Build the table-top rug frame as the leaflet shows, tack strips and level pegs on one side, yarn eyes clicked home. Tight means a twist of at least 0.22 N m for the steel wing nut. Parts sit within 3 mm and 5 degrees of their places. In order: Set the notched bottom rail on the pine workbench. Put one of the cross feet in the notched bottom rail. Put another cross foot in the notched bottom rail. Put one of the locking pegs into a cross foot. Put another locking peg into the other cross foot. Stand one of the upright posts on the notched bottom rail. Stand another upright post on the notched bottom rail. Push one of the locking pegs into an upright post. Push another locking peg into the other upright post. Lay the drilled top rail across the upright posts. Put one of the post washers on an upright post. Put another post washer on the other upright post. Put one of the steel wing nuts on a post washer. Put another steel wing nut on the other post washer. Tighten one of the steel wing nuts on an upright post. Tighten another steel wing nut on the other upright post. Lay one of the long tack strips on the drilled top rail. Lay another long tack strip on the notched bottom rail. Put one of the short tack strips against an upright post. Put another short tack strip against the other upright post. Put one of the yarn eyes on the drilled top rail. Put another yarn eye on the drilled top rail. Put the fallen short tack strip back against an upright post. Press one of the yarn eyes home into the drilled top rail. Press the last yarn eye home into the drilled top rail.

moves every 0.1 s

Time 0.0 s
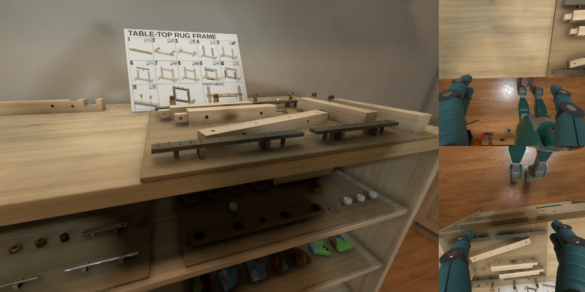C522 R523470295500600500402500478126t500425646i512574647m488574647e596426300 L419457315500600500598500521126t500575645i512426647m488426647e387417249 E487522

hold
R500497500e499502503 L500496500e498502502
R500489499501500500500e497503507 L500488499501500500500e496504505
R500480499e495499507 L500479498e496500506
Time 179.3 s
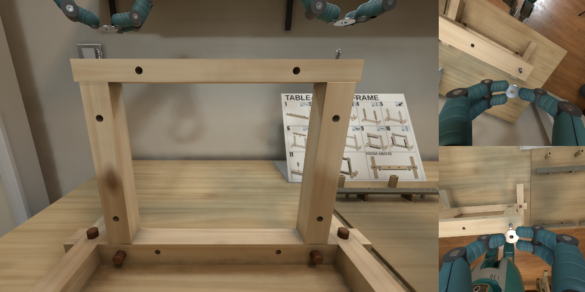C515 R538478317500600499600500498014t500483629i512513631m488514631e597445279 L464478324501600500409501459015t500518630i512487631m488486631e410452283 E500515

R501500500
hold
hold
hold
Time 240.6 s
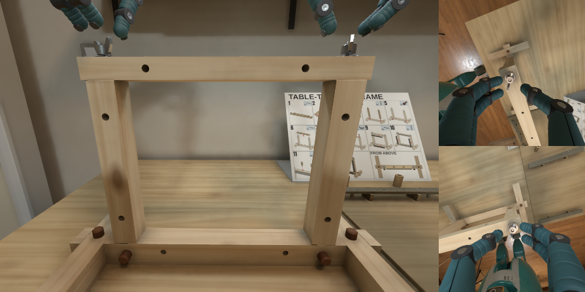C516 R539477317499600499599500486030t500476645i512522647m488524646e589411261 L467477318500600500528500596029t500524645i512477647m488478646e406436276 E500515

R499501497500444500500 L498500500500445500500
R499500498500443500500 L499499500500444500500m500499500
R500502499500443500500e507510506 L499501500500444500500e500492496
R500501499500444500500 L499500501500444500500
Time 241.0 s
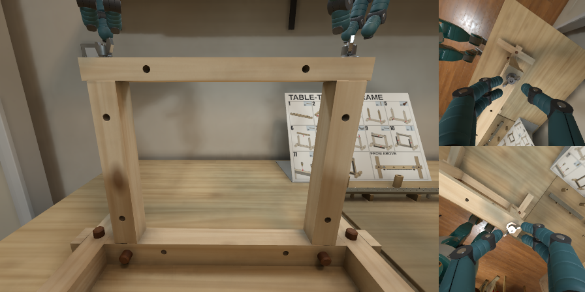C516 R539477316499600500575500566031t500476645i512523647m488524647e593416263 L466477318500600500448500585031t500524646i512477647m488477646e406433275 E500515

R500500498500444500500 L499499500500444500500e501490495
R500501499500443500500 L498500499500444500500
R501500500500443500500e505509505 L498499499500445500500
R501500500500444499500 L499500499500445500500
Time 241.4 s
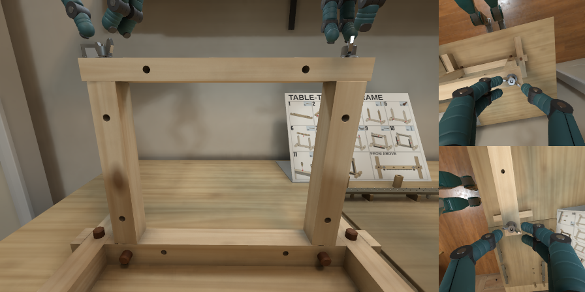C515 R539478316499600500500500600031t500476645i512523647m488524647e596421266 L466477317500600500402500518031t500524646i512477647m488477646e406430273 E500515

R501499499500444499500 L499500499500444500500e501491495
R501501500500444500500 L499501498500444500500
R501500500500443500500e504509504 L500499498500445500500e502489494
R501500501500443500500 L500499499500444500500
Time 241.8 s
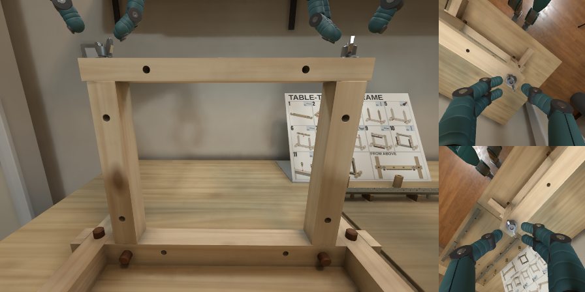C515 R540478316499600501425499566031t500476645i512523647m488524647e598425268 L465477317500600500420500440031t500524646i512477647m488477646e407426270 E500515

R501500500499443500500e501505503 L500499498500444500500
R501501501499443500500 L500501499500444500500e503489494
R500499501500444500500e501507504 L501500499500444500500
R501500501501444500500 L502499499500444500500
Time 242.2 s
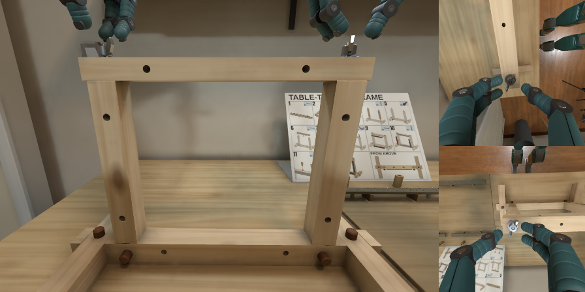C516 R540478316498600500401498488031t500476645i512523647m488524647e599429269 L466477316501600500492500400031t500524646i512477647m488477646e408421268 E500515

R500499501501443500500e501506503 L502498499500444500500
R500502501500443499500 L501502499500444501500
R499499502500443500500 L501500500500445500500
R499499502500443500500e499507505 L501500500500445500500e507489494
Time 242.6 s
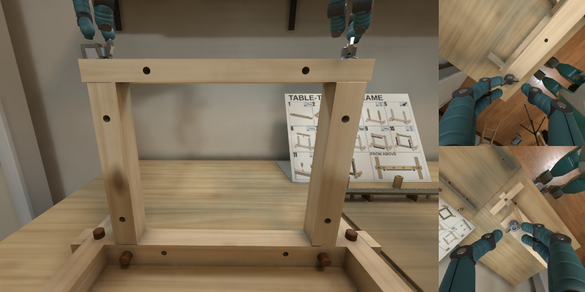C515 R540478316498600500436499423031t500476645i512523647m488524647e600433271 L466478316501600500561500421031t500524646i512477647m488477646e410417265 E500515

R499499501500443500500 L502500500500444500500
R499499500500443500500 L502499500500444500500
R499500501500443500500e499507504 L501499501500444500500e510488493
R499500501500444500500 L500500502500444500500
